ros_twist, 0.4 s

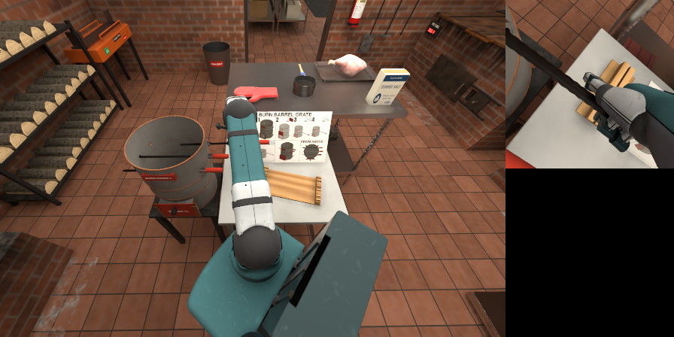R 494 -392 846, -32 51 -80, 42 -68 -60, 0, tips 64 96 79, 23 46 56, 5 45 54. Base. Head -53 53. Camera -14 113 1630, 37 -48 -79, -79 -61 0

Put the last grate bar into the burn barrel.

twist: {linear: {x: 0.130, y: 0.103, z: -0.003}, angular: {x: 0.00, y: 0.00, z: 0.00}}
gripper: {position: 0.000}
thumb: {thumb_x: 0.000, thumb_y: 0.000, thumb_z: 0.000}
index: {index_x: 0.000, index_y: 0.000, index_z: 0.000}
middle: {middle_x: 0.000, middle_y: 0.000, middle_z: 0.000}
cmd_vel: {linear: {x: 0.000, y: 0.000}, angular: {z: 0.000}}
head: {pan: 0.00, tilt: 0.00}
